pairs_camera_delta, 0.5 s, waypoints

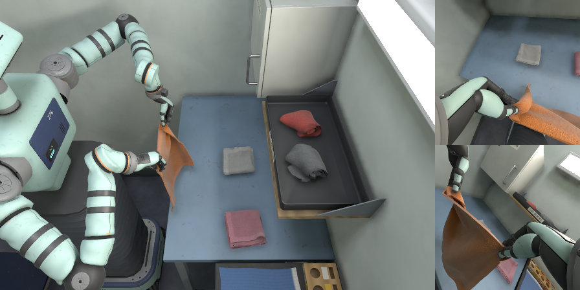R -191 73 938, 18 46 87, 91 -42 3, 0, tips 13 34 106, 18 43 106, 5 43 107. L -195 -81 1081, -11 96 26, -47 18 -86, 0, tips 15 -31 105, 18 -43 106, 3 -41 104. Base. Camera 1072, -2 -63 -77

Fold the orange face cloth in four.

R: position x=-29 y=-10 z=+24 rotation rx=+0.5 ry=-6.5 rz=-0.5 thumb thumb_x=+3 thumb_y=+33 thumb_z=-16 index index_x=-3 index_y=-22 index_z=-11 middle middle_x=-1 middle_y=-13 middle_z=-7 | L: position x=-31 y=-11 z=+32 rotation rx=-0.2 ry=-1.4 rz=+0.5 thumb thumb_x=+2 thumb_y=-30 thumb_z=-14 index index_x=-2 index_y=+20 index_z=-10 middle middle_x=+1 middle_y=+6 middle_z=-4 | base forward=+0 left=+0 turn_left=+0.0
